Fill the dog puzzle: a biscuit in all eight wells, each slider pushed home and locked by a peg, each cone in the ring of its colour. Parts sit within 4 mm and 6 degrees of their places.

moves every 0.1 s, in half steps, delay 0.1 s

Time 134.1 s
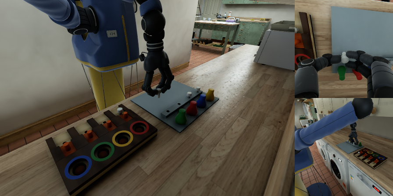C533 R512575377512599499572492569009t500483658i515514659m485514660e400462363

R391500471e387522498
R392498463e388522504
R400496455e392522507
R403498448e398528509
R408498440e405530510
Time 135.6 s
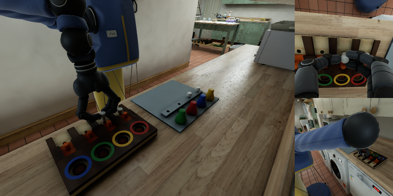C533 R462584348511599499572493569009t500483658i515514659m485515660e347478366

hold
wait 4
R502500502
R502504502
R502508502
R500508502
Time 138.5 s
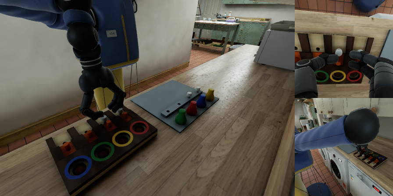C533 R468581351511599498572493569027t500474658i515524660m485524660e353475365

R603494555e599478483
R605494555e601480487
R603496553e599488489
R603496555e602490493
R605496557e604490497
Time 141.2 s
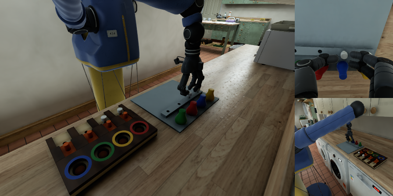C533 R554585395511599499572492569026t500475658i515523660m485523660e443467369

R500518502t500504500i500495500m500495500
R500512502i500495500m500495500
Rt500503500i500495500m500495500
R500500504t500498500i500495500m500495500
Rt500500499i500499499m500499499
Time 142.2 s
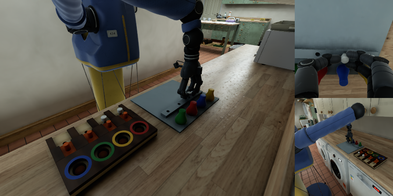C533 R554589394511599499572492569010t500482658i515515660m485515660e444469369

R466434497e458466500
R433446492m500495498e431476488
R406462486e408484480
R390480482e393494475
R388490482e389502476
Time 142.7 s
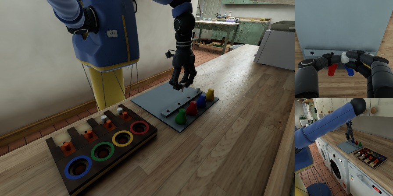C533 R541576392512599499572492569009t500483658i515515660m485514660e428461367

R386498482e390508480
R388498480e388510484
R390498478e388514488
R389496472e385518490
R391498465e383522494
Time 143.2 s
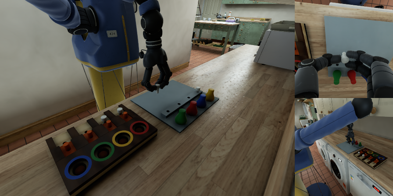C533 R512575386512599499572492569009t500483658i515515660m485514660e398462363

R394500459e384524500
R399498453e384526504
R403496446e392528507
R406498438e397530511
R413498429e407530514
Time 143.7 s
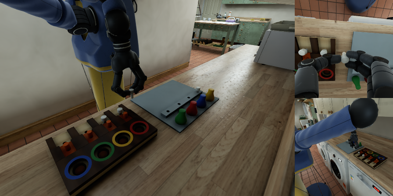C533 R484575374512599499572492569009t500483658i515515660m485514660e368468363

R419498423e415534513
R425496418e423530515
R426500416e433532514
R430502416e443530513
R435508419e449526513
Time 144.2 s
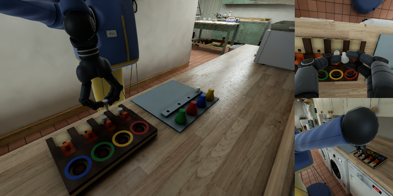C533 R462575353512599499572492569009t500483658i515515660m485514660e345476367

R444516431e461526509
R460528451e474524504
R477534472
R491528489
R498516498
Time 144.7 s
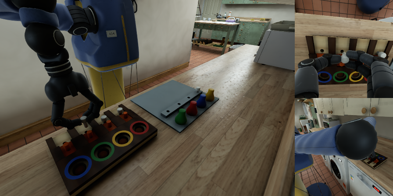C533 R449581336511599499572492569009t500483658i515515660m485514660e337482369

R500506502
hold
hold
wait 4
R500498504
R500502504
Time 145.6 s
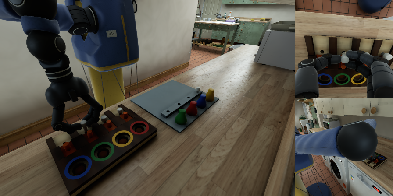C533 R449584336511599498572493569009t500483658i515515660m485514660e337483369

R500504504
R500506502
R500508502
R500508502
R500508504500500498500
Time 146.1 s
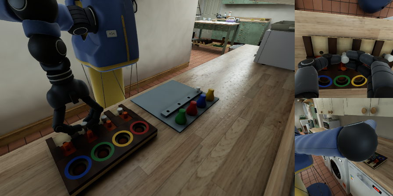C533 R449586336511599499572493569009t500483658i515515660m485514660e337484369

R500508504
R500506502
hold
hold
R500496504
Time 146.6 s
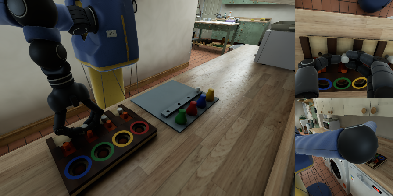C533 R449589335512599499572493569009t500483658i515515660m485514660e337485369

Rt500504499
Rt500502499i500498499m500498499
R500498504t500499500i500501500m500501500
Rt500498500i500502500m500502500
Rt500497500i500503500m500503500
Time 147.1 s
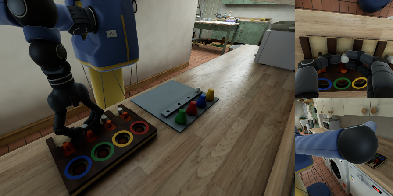C533 R449589336512599499572493569010t500482658i515515660m485515660e336485369

R500498502t500496500i500504500m500504500
Rt500493500i500508500m500509500
R500486502t500495500m500507500
R500472504i500504500
R509462509
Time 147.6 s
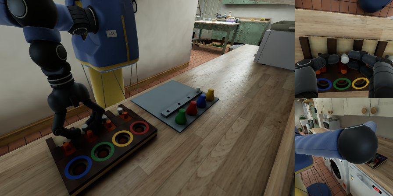C533 R449588336512599499572493569025t500475658i515523660m485523660e336485369

R521462516
R547470530e539472491
R574480546e563466482
R593486558500500502500e580468477
R600492562e586474476
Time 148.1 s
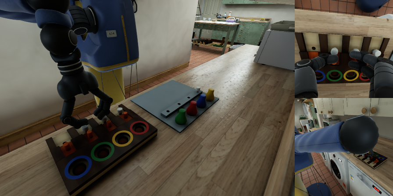C533 R458581341512599498572493569027t500474658i515524660m485524660e344479367

R600494564e589474480
R598496562e589480482
R600496564e593482484
R600496562e595486486
R602496563e599486489
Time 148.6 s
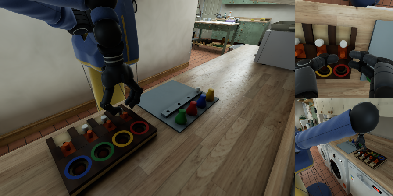C533 R484580357510599499572493569027t500474658i515524660m485524660e369471362

R600496562e600490493
R600496564502500500500e602494495
R600496562e602490501
R600498564
R600498564
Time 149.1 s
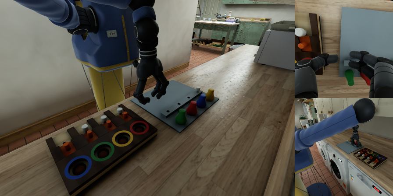C533 R511580373510599500572493569027t500474658i515524660m485524660e398466361

R600496564e601498511
R600496562e604496517
R602496563e606500521
R602498563e605504525
R598498562e603506529
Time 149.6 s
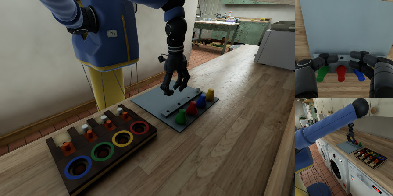C533 R537580389510600500572493569027t500474658i515524660m485524660e427464365

R598498562e601508531
R591498558e593510532
R585502553e585512533
R566508542e567514526
R547512532
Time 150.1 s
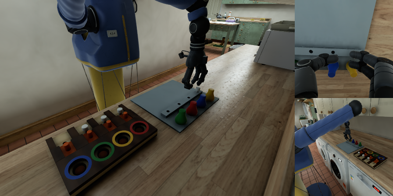C533 R562581404510600500572493569027t500474658i515524660m485524660e452465374

R526514518
R509514507
R500508504500500500500
hold
R500498504
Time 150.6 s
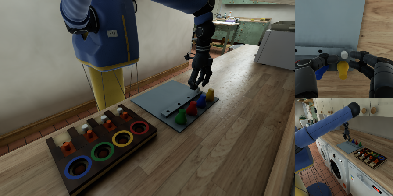C533 R569584408510599500572493569027t500474658i515524660m485524660e459468377

hold
hold
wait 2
R500508502t500506500i500495500m500495500
R500518504
R500522504i500495500m500495500
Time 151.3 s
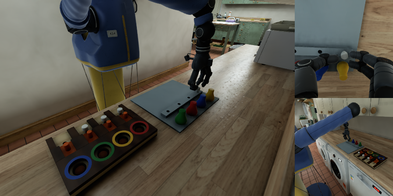C533 R569586408510599500572493569023t500477658i515522660m485522660e460468377

R500518502t500503500i500495500m500495500
R500512502t500502500i500495500m500495500
R500504502t500503500i500495500m500495500
R500500504t500503500i500495500m500495500
Rt500500499i500499499m500499499
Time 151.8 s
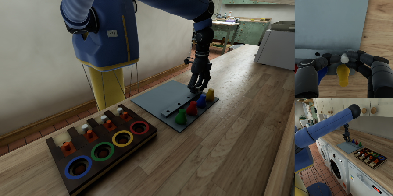C533 R569590408510599500572493569012t500481659i515515660m485515660e461471376

Rt500502498i500498498m500498498
R500496502t500504497i500497498m500497498
R500482502t500505497i500497498m500497498
R498464502t500506497i500496498m500495498
R484444499t500505498e478468502
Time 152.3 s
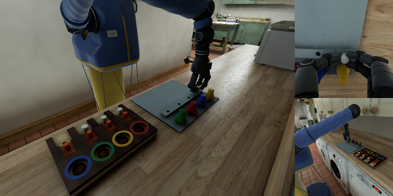C533 R569588408510599500572492569010t500482657i515514660m485515659e460471376

R465434493e459460496
R434444482i500495498e432468480
R409462472t500505498e411482468
R395482467e400494463
R391492467e396500463
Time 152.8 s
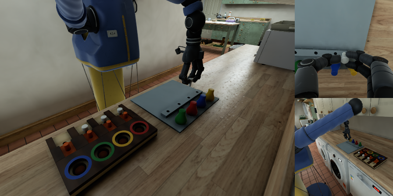C533 R553575403511599500572492569009t500482658i515514659m485514659e446462373

R391496469e395504465
R391498469e393506469
R391498469e393508475
R391498467e390510480
R392498463e388512484
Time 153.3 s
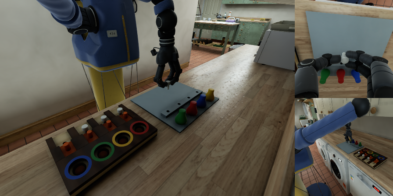C533 R524575394511599500572492569009t500482658i515513659m485514659e417462364

R394498459e386514486
R396498457e385518490
R397498453e385520496
R401498448e388524500
R405498444e392524503
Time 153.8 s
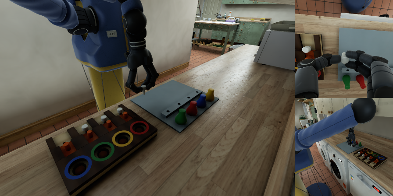C533 R497575382511599500572492569009t500482658i515513659m485514660e386465362

R406498438e394526507
R408498436e399528511
R412498433e405532512
R415496429e411530516
R417498423e419530517
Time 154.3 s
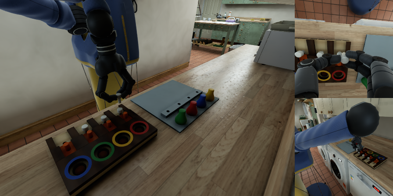C533 R472575364511599500572492569009t500482658i515513659m485514660e358472364

R423498420e429530516
R427496418e435528516
R426498416500502500500e445530515
R426498416e451528514
R426500416e457526514
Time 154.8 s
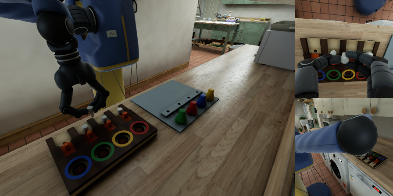C533 R451575342511599501572491568009t500482658i515513659m485514660e339480369

R433508424e465524511
R440516431e476524506
R458528452e488522501
R475534472e494518499
R491528491
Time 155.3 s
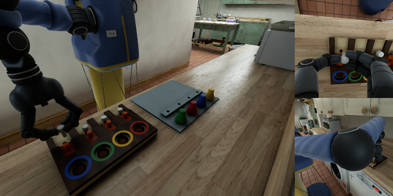C533 R436581324511599501572491568009t500482658i515513659m485514660e330486372

R500514500
R500506504
hold
hold
Ri500497499
hold
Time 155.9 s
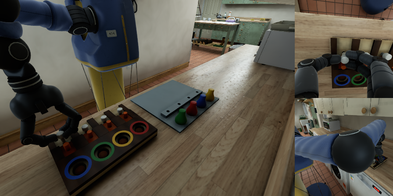C533 R435584323510599500573492568009t500482658i515513659m485514660e330487371

hold
R500498504
R500500504
R500504504
R500506502
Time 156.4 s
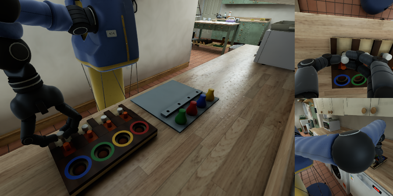C533 R435584323510599500573492568009t500482658i515513660m485514660e330488371

R500508502
R500508502
R500508504
R500508504
R500506504
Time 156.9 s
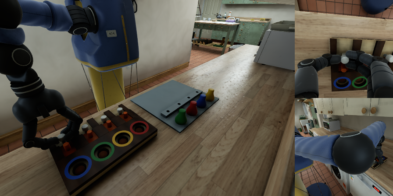C533 R435587323510599500573492568009t500482658i515513660m485514660e330489371

hold
hold
hold
Rt500503499i500498499m500497499
R500498502t500501500i500499500m500499500
Rt500499500i500501500m500501500
